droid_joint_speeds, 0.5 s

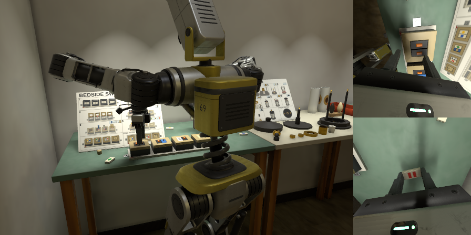R joints 104 46 -116 99 -83 73 -36, 461 -226 87, 0 0 -100, 100 -8 0, 44. L joints 110 46 -123 136 87 -68 -34, 295 160 83, 0 0 -100, 86 -51 1, 59. Torso joints 422. Base. Camera -608 460 429, 85 -45 -26, -47 -88 -2

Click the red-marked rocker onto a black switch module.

[0.04, -0.25, 0.04, 0.73, -0.16, -0.07, 1.13, 0.70, -0.05, 1.00, 0.00, -0.12, -0.13, -0.29, -1.45, 0.46, 0.000, 0.000, 0.000, 0.000]
